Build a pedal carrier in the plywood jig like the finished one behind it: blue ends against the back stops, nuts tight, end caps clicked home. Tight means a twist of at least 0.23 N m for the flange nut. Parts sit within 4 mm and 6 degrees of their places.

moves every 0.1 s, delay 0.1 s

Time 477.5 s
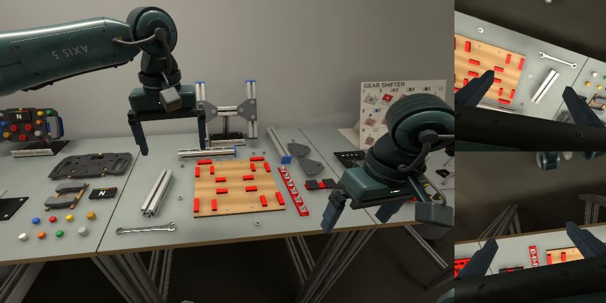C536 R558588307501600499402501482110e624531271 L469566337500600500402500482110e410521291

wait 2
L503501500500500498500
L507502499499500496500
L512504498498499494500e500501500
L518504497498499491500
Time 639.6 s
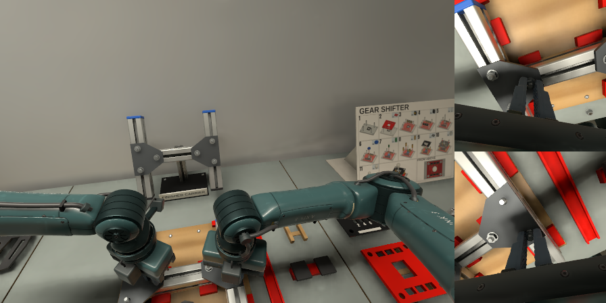C536 R501622296501600500598499481012e573576313 L458622296500600499593500463012e386547280

R500500500500537500500 L500500500501537499500
hold
L500500500500502500500
hold
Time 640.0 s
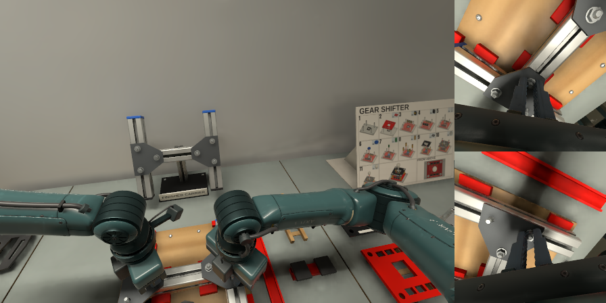C536 R501622296500600500574500433012e573580311 L458622296500600500560500420012e387545280

R500500500500500500510 L500501501500500500510
R500500500500500500507 L500501500500500500507
L500500500
hold
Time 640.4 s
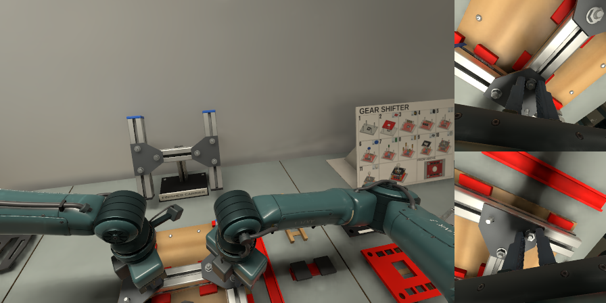C536 R501622296500600500574500433019e573580311 L458622296500600499560500420019e387545280

R500500500500496500500 L500500500500496500500
R500500500500476500500 L500500500500476500500
R500500500500454500500 L500500500500454500500
R499500500500442500500 L500500500500442500500
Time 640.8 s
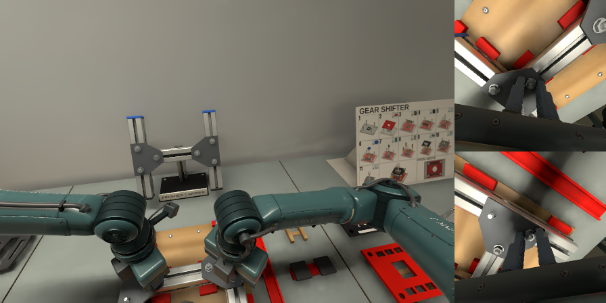C536 R501622296500600500587500451019e573579311 L458622296500600499576500435019e387546280

R500500500500440500500e500482508 L500500500500440500500e499506499
R500500501500439500500 L500500500500439500500
R500499500500439500500 L500500500500439500500
R500500500500439500500 L500500500500439500500
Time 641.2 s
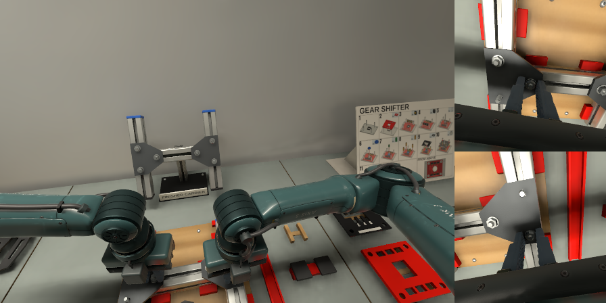C536 R501622296500600500594500534019e573572315 L458621296500600499599500516019e386548279

R500500500500439500500 L500500500500439500500e500505499
R500500500500439500500 L500500500500439501500
R500500500500439500500 L500500500500439500500
R500500500500439500500 L500500500500439500500
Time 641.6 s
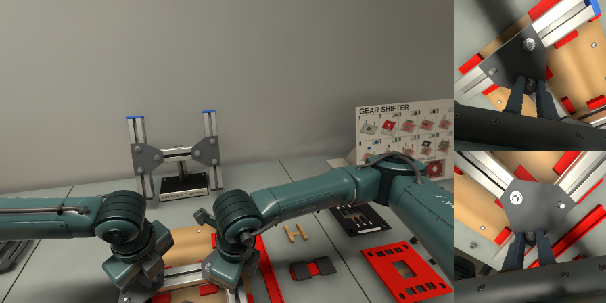C536 R501622296500600500544500590019e573567316 L458622296500600500560500580019e385551279

R500500500500440500500 L499501500500439500500
R500500500500439500500 L500500500500439500500e501506499
R500500500500439500500 L500500500500440500500
R500500500500439500500 L500500500500440500500
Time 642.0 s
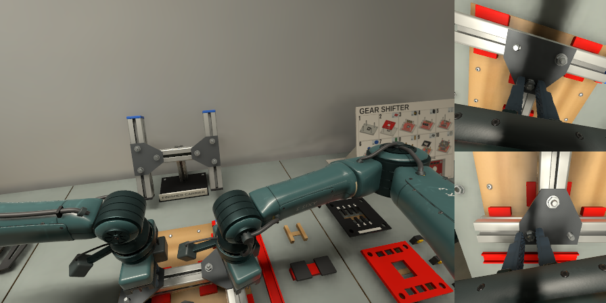C536 R501622296500600500450500586019e572562318 L458622296500600500467500594019e385555277

R500500500500440500500e497487503 L500501500500439500500
R500500500500439500500 L500500500500439500500
R500499500500439500500 L500500500500439500500e500507498
R500499500500439500500 L500500500500439500500
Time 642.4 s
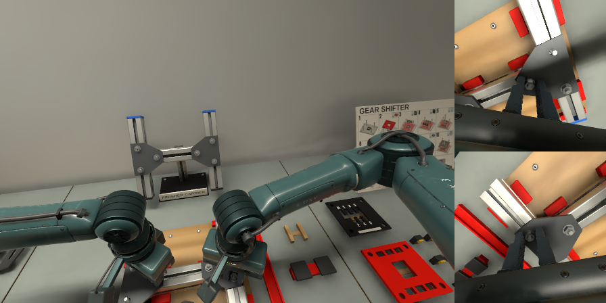C536 R501622296500600500401500517019e571557319 L458622296500600500406500535019e385559277

R500500500500440500500 L500500500500440500500
R500501500500440500500 L500500500500440500500
R500500500500440500500 L500500500500439500500e501508498
R500500500500439499500 L500500500500439500500
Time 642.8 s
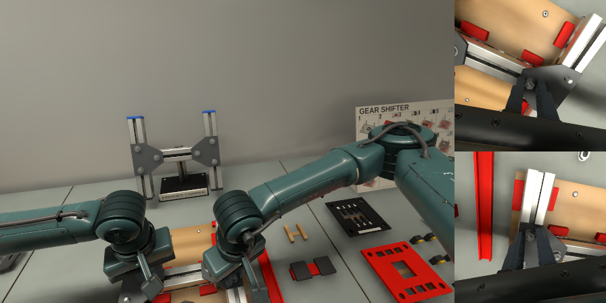C536 R501622296500600500417500444019e571553320 L458622296500600499408500461019e385563275

R500500500500443500481e497487502 L500500500501443500481
R500500500500463500500 L500500500500464500500
L500500500500486500500
hold
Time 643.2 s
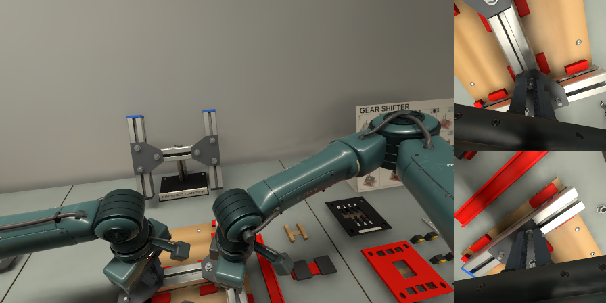C536 R501622296500600499476499403012e569548320 L458621296500600499458500409013e385566274

R500500500500504500500 L500500499500504500500
R500500500500524500500 L500500499500524500500
R500500500500546500500 L500500500500547500500e500489503
R500500500500559500500 L500500500500559500500
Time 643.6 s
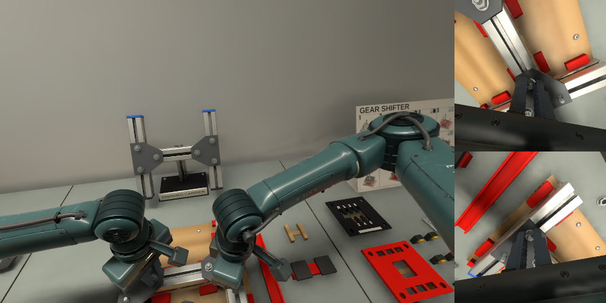C536 R501622296500600499457500410012e569548320 L458621296500600500441500419012e385565274

R500500500500561500500 L500500500500560500500
R500500500500560500500 L500500499500560500500
R500500500500560500500 L500500499500561500500e501488504
R500500500500561500500 L500500499499561501500
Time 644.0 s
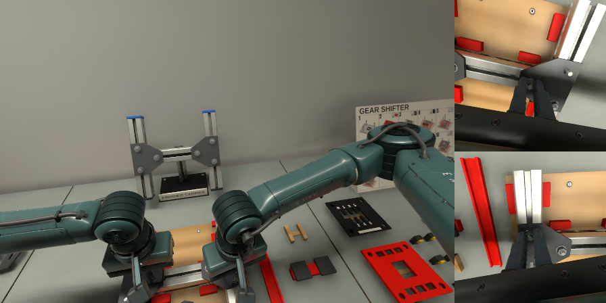C536 R501622296501600500407501464012e570553320 L458622296500600500402500482012e385562275

R499500500500561501500 L500500499499561501500
R499500500500561501500 L499500499499561500500
R499500500500561501500 L499500499500561500500
R499500499500561500500 L499500499500560500500e502490503
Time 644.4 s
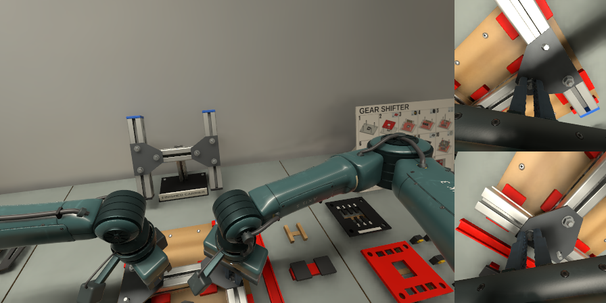C536 R501622296501600500418501558012e571558319 L458622296500600500431501572012e385557277

R499500499500560500500 L499500500500560501500
R499500499500560500500 L499500500500561501500
R499500500500561501500 L499500500500561500500
R499500500500561501500 L499500500500561500500
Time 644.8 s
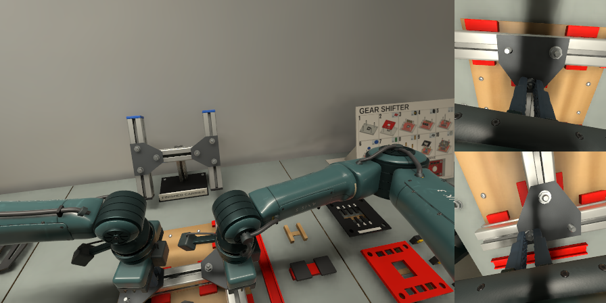C536 R501622296501600500480500598012e572563317 L458622296500600500499500600012e385554278

R499500500500561501500e502509497 L499500500500561500500e503490502
R499500500500561500500 L499500500500561501500
R499500500500561500500 L499500501500561500500
R499500501500560500500 L499500501500560500500
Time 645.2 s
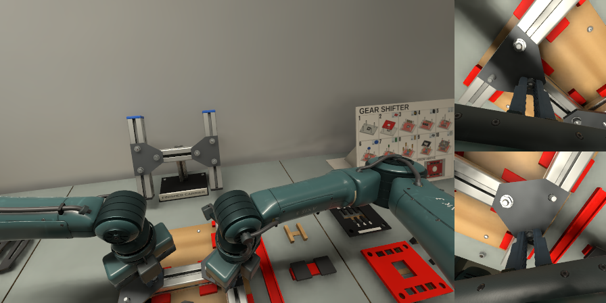C536 R501622296501600499563500578012e573568316 L458622296500600499577501564012e386551279

R499500501500561500500 L499500501501560500500e502491502
R499500501500561500500 L499500501501561500500
R499500501501561500500 L500500501500561500500
R500500501501561500500 L500500501500561500500
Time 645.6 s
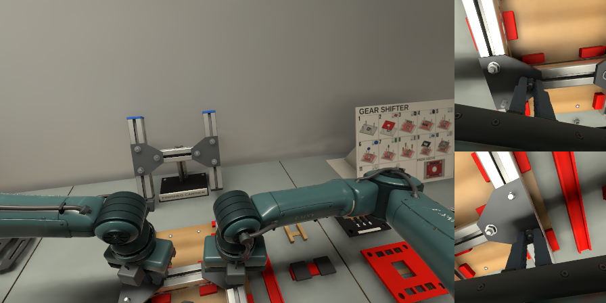C536 R501623296501600499600499491012e573574314 L457622296500600499596500473012e386548280

R500499501500557500500 L500500501500557500500
R500499500500536500500 L500500501501536500500
R500499500500514500500 L500500501501514500500
L500500500
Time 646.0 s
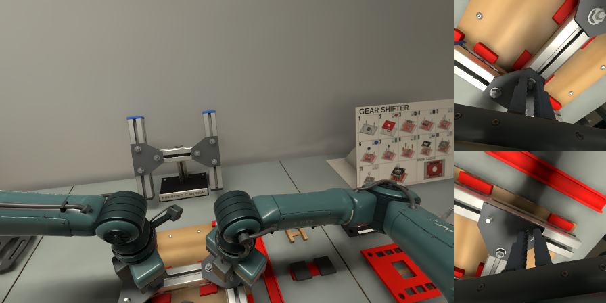C536 R501623296501600499574499433012e573580311 L458622296500600500560500420012e387546280

hold
L500500500500500500500
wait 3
R501498500
hold
hold
R501498500500500500510 L500500500500500500510
R501498500500500500507 L500500500500500500507
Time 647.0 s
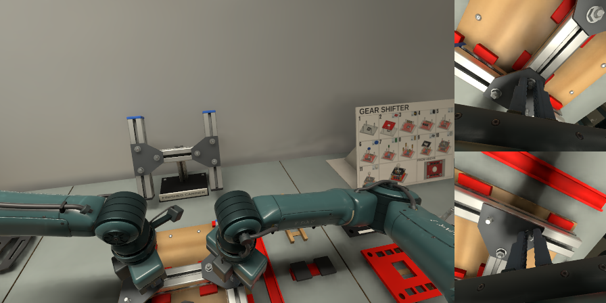C536 R501623296500600499574499433012e573580311 L458622296500600500560500420012e387546280

hold
hold
R500501500500487500500 L500500500500487500500e499497500
R500501500500464500500 L500500500500464500500
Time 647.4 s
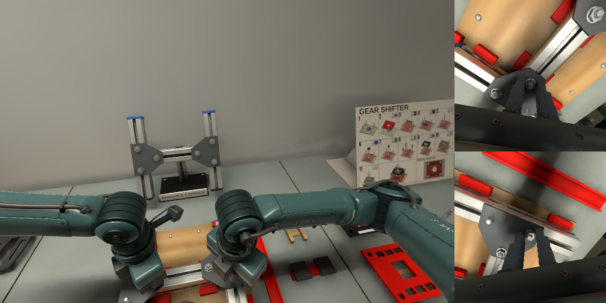C536 R501622296500600499574499433019e573580311 L458622296500600500560500420019e387546280

R500500500501447500500 L500500500500447500500
R500499500501440500500 L500500500500440500500
R500500500500439500500e499483507 L500500500500439500500
R500500500500439499500 L500500500500439500500
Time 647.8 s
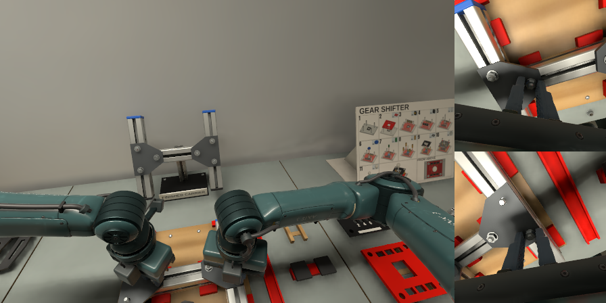C536 R501622296500600500600500492019e573575313 L458622296500600499596500473019e386548279

R500500500500439500500 L500500500500439500500e500505499
R500500499500440500500 L500500500500440500500
R500500500500440500500 L500500500500440500500
R500500500500439500500 L500500500500439500500
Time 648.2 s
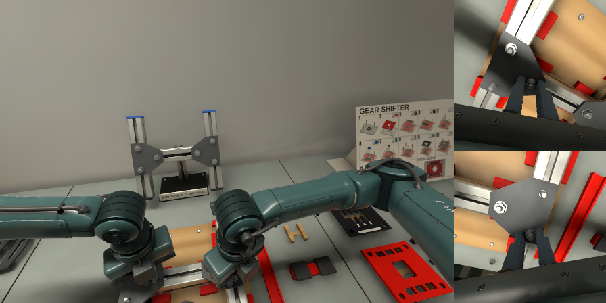C536 R501622296500600500578500563019e573569316 L458622296500600499588500547019e386550279

R500500500500439500500 L500500500500439500500
R500500500500439500500e499485504 L500500500500439500500e500506499
R500500500500439500500 L500500500500439501500
R500500500500440500500 L500500500500440500500
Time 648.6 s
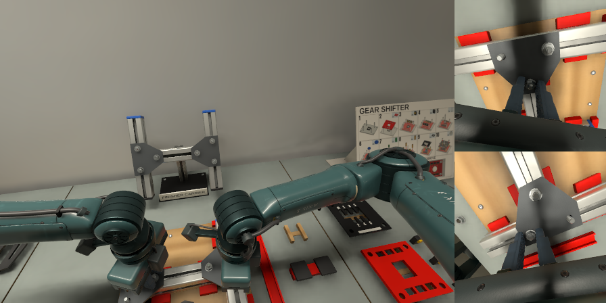C536 R501622296500600500491500600019e572564317 L458622296500600500510500600019e385554278

R500500500500440500500 L500500500500440500500
R500499500500439500500 L500500500500439500500e499507498
R500500500500439500500 L500500500500439500500
R500500500500439500500 L500500500500439500500
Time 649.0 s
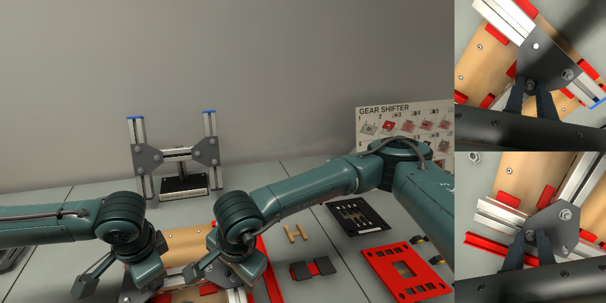C536 R501622296500600500425500566019e572559319 L458622296500600500438500579019e385558277

R500500500500439500500 L500500500500439500500
R500500500500439500500 L500500500500439500500e500507498
R500500500500440499500 L500500500500440500500
R500500500500440500500e496487502 L500500500500440500500
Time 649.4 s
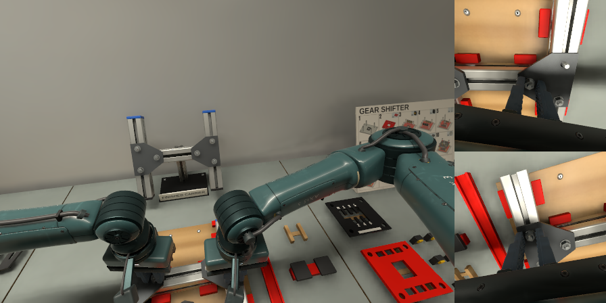C536 R501622296500600500404500473019e571554319 L458622296500600500400500492019e385561276

R500500500500439500500 L500500500500439500500
R500500500500439500500 L500500500500439500500
R500500500500453500481 L500500500500452500481e500506498
R500500500500476500500 L500500500500475500500
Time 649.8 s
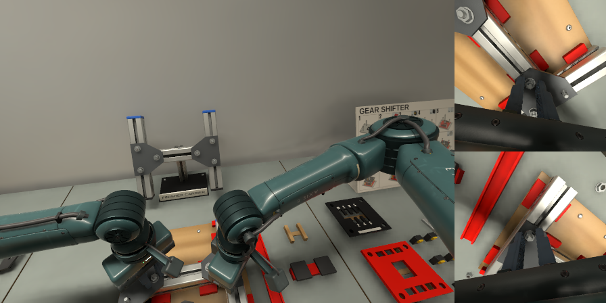C536 R501622296500600500458500409019e570550320 L458622296500600499442499419019e385565275

hold
R500500500500499500500
R499500500 L500500501
R498500500 L500500502
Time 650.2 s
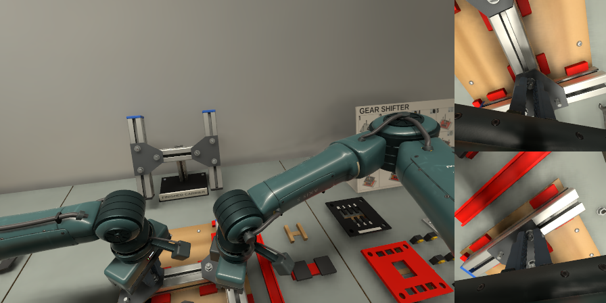C536 R501622296500600500478500402012e570549320 L458622296500600499461499408012e385566274

R498500499500513500500 L499500503500513500500
R498500499500536500500 L499500503501536500500
R498500499500554500500 L499500502501554500500
R498500500500560501500 L499500502501560500500e499489503
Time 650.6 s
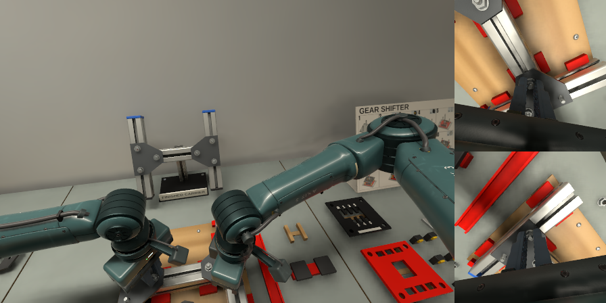C536 R501622296501600500457500409012e569550320 L458622296500600499441499419012e385565275

R498500500500561501500 L499500502501561500500
R498500500500561501500 L499500502501561500500
R498500500500561501500e502510498 L499500502501561500500
R498500500500561502500 L499500502500561500500
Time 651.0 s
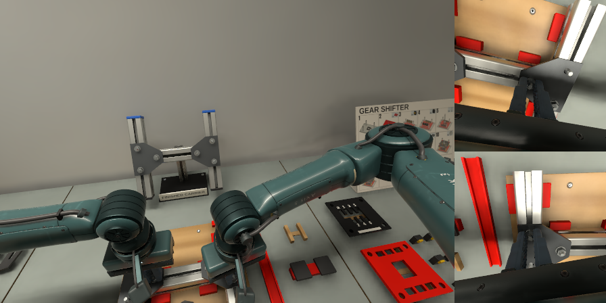C536 R500622296502600500407501462012e570554320 L458622296500600499402500481012e385561276

R498500500500562502500 L499500502500561500500e501488504
R498500500500562501500 L499500502501561500500
R498500500500561501500 L499500502501561500500
R498500500500561501500e502508498 L499500502501561500500
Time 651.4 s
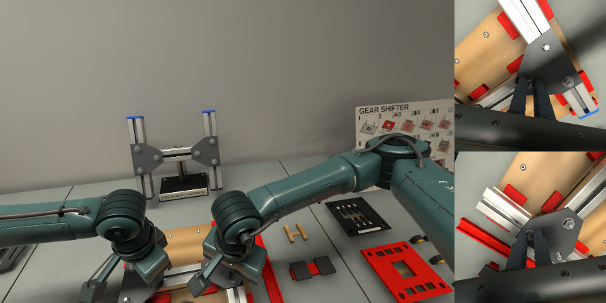C536 R500622296501600500411501546012e571559319 L458622296500600498422501562012e385557277

R498500500500548501500 L499500502501548500500
R498500500500526501500 L499500503501525500500
hold
L499500503501501500500
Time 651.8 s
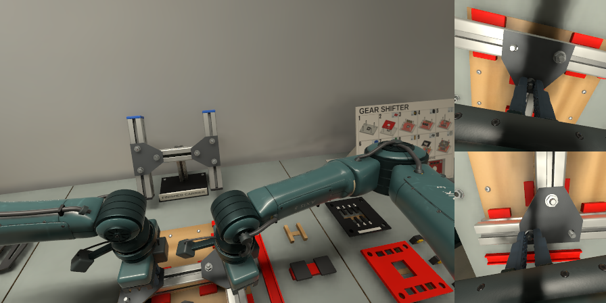C536 R501622296502600500467501594012e571561318 L458622296500600499485501599012e385555278

hold
R498500500500511501500 L499500503501512500500
R498500500500531501500 L499500503501531500500
R498500500500546501500 L499500503501546500500e500491502
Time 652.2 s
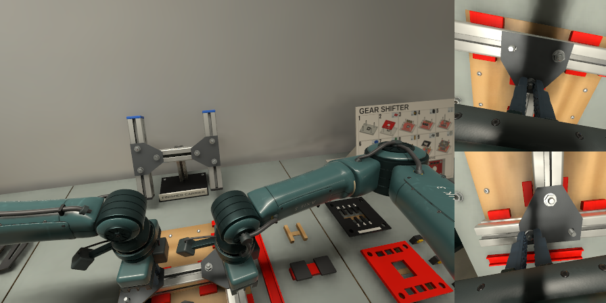C536 R501622296501600500473500596012e571562318 L458622296500600499492501600012e385555278

R498500500500552501500 L499500503501552500500
R498499500500553501500 L499500503501553500500
R498499500500553501500 L499500503501553500500
R498499500500553501500 L499500503501553500500
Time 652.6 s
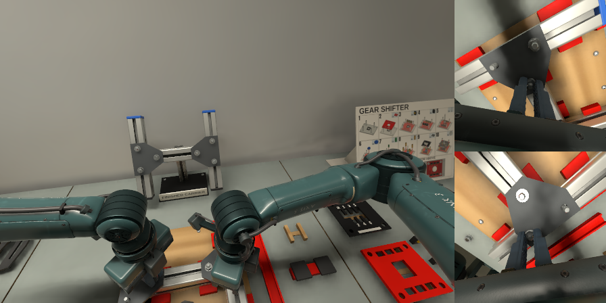C536 R501622296502600500540500591012e572566317 L458622296500600499557501582012e386552279

R499499500500553501500 L499500502501553500500e501490502
R500499500501553501500 L499500501500553500500
R500499501501553501500 L500500500500553500500
R500499501500553500500 L500500500501553500500
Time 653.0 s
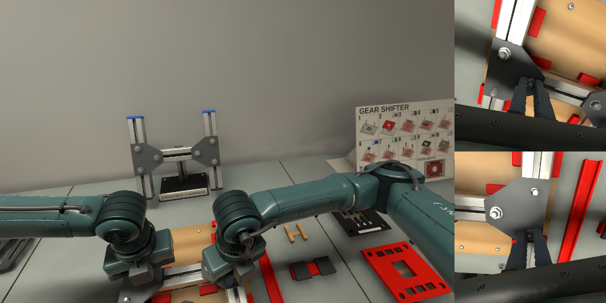C536 R501622296501600500592500539012e573571315 L458622296500600499598501521012e386549279

R500499501500553500500 L500500500501553499500
R500499501500542500500 L500500500500542500500
R500500500500523500500 L500500500500523500500
hold
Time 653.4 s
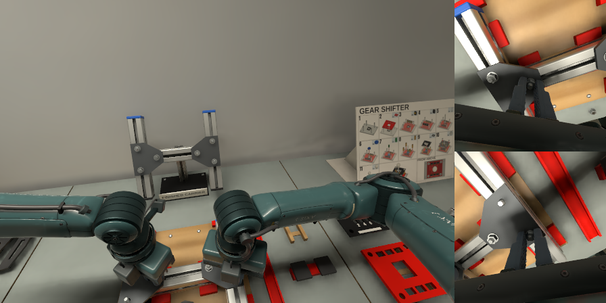C536 R501622296501600500596499471013e573576313 L458622296500600500589500454014e386547280

hold
hold
hold
R500500500500500500511 L500500500500501500510
hold
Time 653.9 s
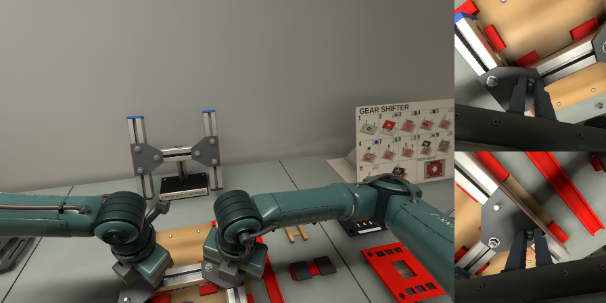C536 R501622296501600500594499465013e573577312 L457622296500600500586500448014e386547280

hold
hold
R500499500 L500499500
R500494500 L500494500
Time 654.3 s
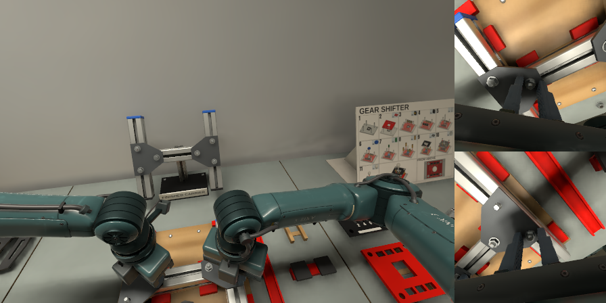C536 R501622296501600500594499465024e573577312 L458622296500600500585500448024e386547280

R500488499e499490505 L500488499
R500484499e499483508 L500484499
R500484500e499479509 L500484500
R500490500 L500490501
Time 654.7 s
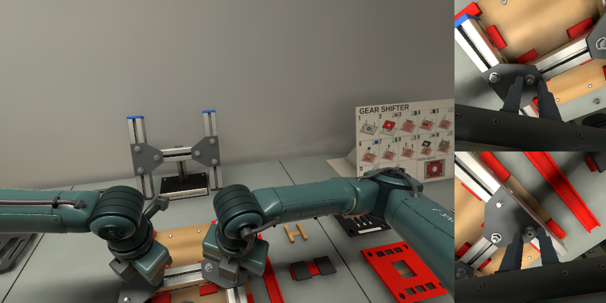C536 R501618296501600500594499465024e572573314 L458618295500600500585500448024e386545279

hold
hold
R500500500 L500500500
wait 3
R500501501
hold
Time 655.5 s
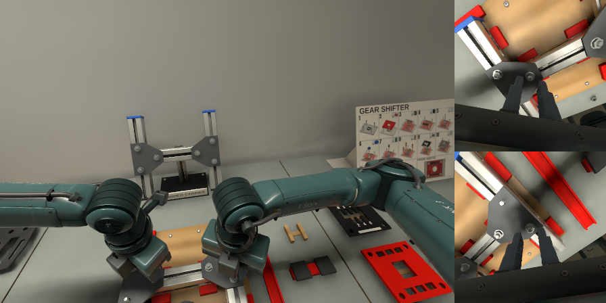C536 R501615296501600500594499465024e572570316 L458615296500600500585500448024e386543279

hold
hold
B499500503
B496500513
B493500528
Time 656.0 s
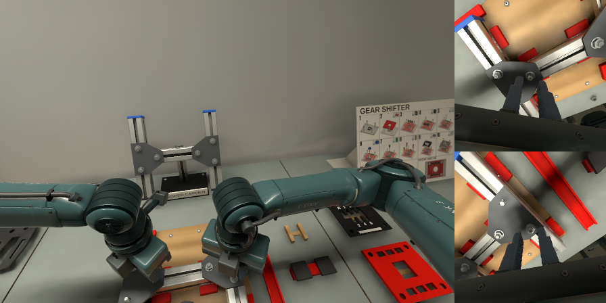C536 R501616296501600500594499465024e572570315 L457615296500600500585500448024e386543279

B490500544
B487500556
B485500565
B483500571
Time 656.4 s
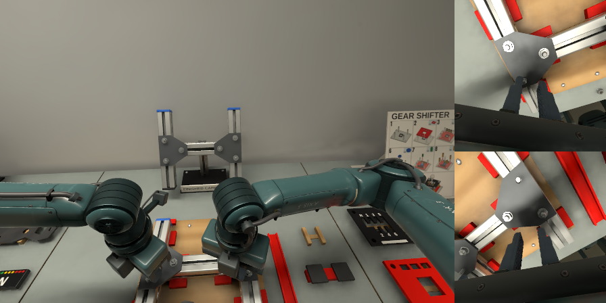C536 R501616296501600500594499465024e574570314 L458615296500600500585500448024e387543282

B483499575
B483499575
B484499571
R500500500 B485500564
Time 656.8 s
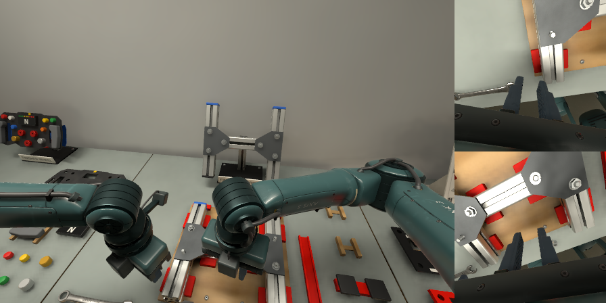C536 R501616296501600500594499465024e572570316 L458615296500600500585500448024e386543279

B487500554
B490500542
B494500527
B497500512
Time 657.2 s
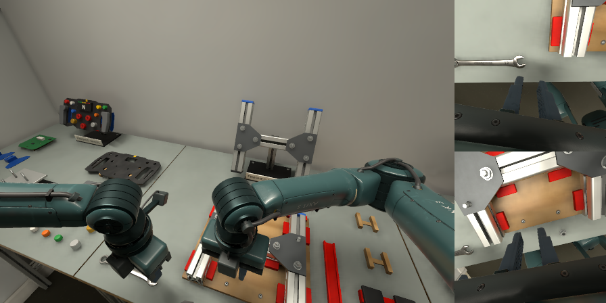C536 R501615296501600500594499465024e573570315 L458615296500600500585500448024e386544281

hold
hold
hold
hold
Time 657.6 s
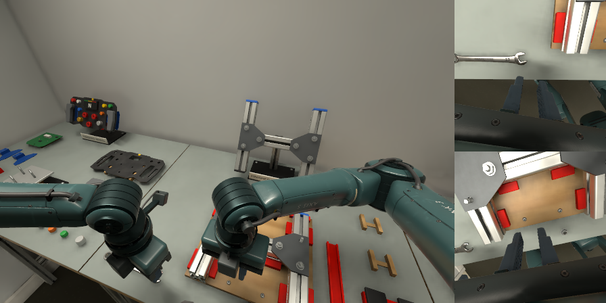C536 R501616296501600500594499465024e572570316 L458615296500600500585500448024e385543279

R502495510500491500504
R504491522500480500500 L502500499500499500505
R507495538500468500500e515480501 L514503496500493500500
R509503548500459500500e517479500 L527507491500486500500
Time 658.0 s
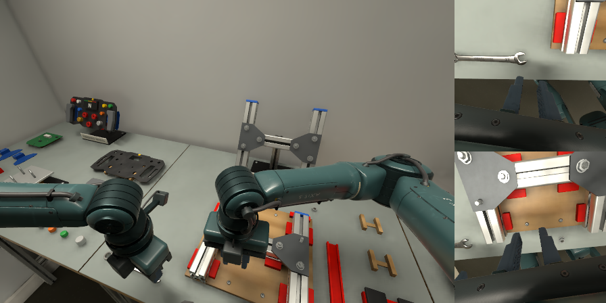C536 R502613302501600500599499484028e574567316 L458615295500600500586500449028e386543279

R510507554500454500500e515485499 L542510487500479500500
R510508555500451500500 L552512483500473500500
R513508552500450500500 L559513481500470500500
R518509548500449501500 L562514480500468500500
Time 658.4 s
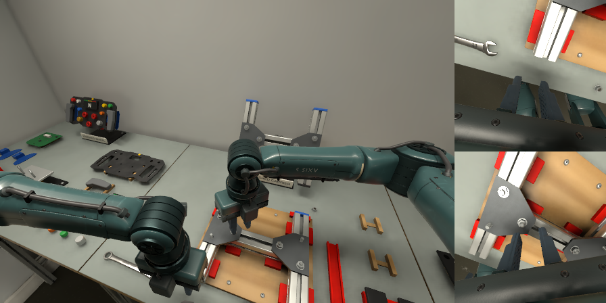C536 R506616325501600499588500548028e579561316 L477619289500600500598500479029e400548290

R524509542501448501500 L563515479500467499500
R530509536501447500500 L564515479500466499500
R536508530501446500500 L558513481500469500500
R541509524500446500500 L547510484500475500500
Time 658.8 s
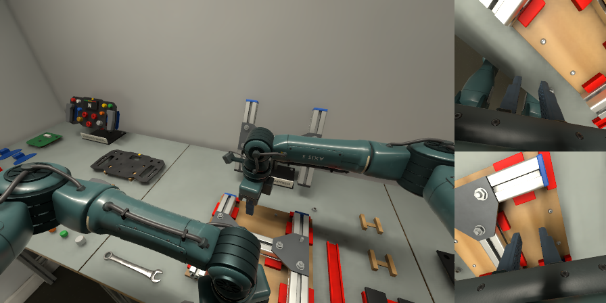C536 R517620341501600499532500595028e585559314 L503626281500600499597500526029e427559299

R546509519500446500500 L530507490500484499500
R548509515500445500500 L513503495500493499500
R551509511501446500500e529493481
R553509508501446500500e529492479
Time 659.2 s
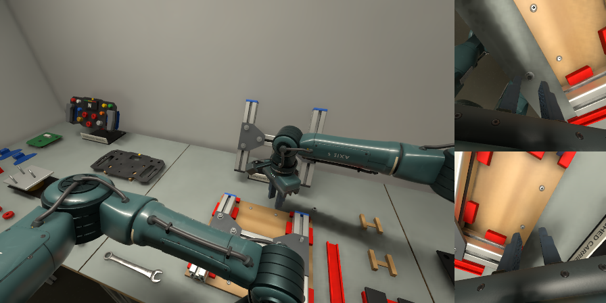C536 R534623348501600499465501594028e595557308 L514628277500600499590500544029e441564299

R555509506500446500500
R556509504500447500500
R551508502500453500500
R541506500500462500500
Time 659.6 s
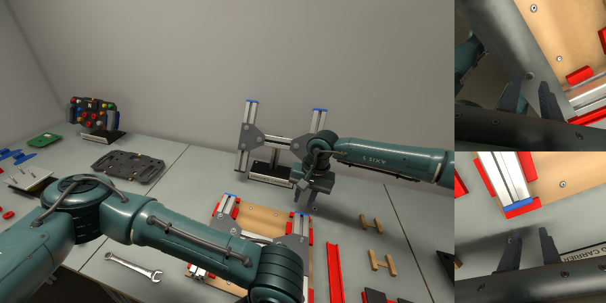C536 R557627351500600499410501544028e607555299 L514628277500600499590500544029e441564299

R526504499500475499500
R511502500500489499500
hold
R500500500
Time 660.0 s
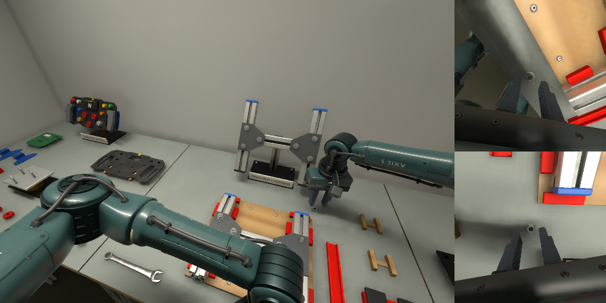C536 R569629351501600499400501507028e612554294 L514628277500600499590500544029e441564299

R500500500500500500500
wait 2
R499506500500493500497
R499512500500487500500
R499517500500486500500
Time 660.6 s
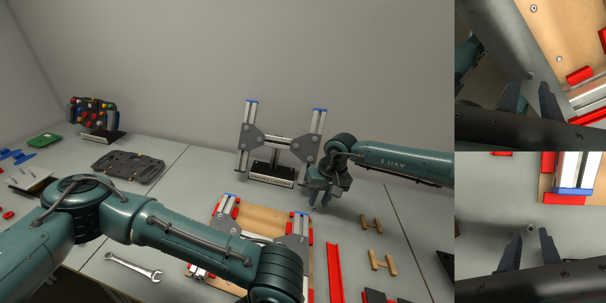C536 R569630351501600499400501503025e612555294 L514628277500600499590500544029e441564299

R500516501500490500500
R500511500
R500505500
hold
